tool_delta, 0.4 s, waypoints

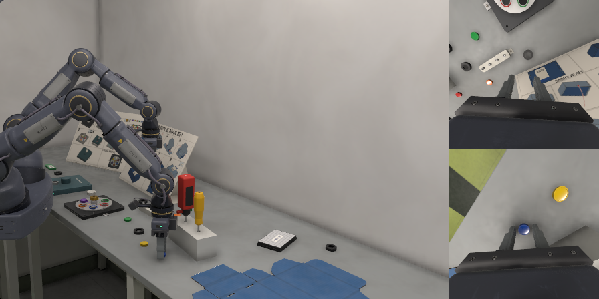R -166 637 1270, 0 100 -1, 1 1 100, 36. L -270 499 1715, 0 100 0, -12 0 99, 41. Base. Camera 651, 1 24 97, 100 -4 0

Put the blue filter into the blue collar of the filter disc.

R500500495500500500482 L500500500 B500500500
